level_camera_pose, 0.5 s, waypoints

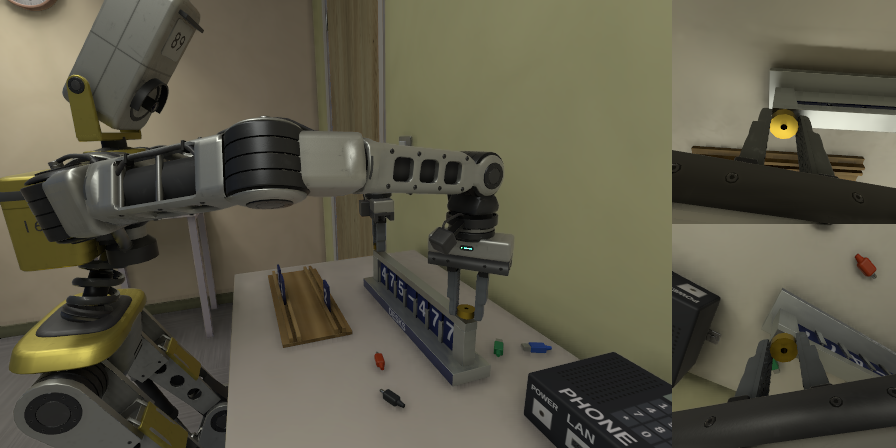R 190 274 482, 0 100 0, -85 0 52, 26. L 95 275 811, 1 100 0, 12 0 -99, 26. Base. Camera 392, -1 26 97, 100 4 0
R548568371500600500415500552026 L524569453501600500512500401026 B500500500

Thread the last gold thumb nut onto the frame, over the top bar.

R548569371500600500434500575000 L524569453500600500483500401000
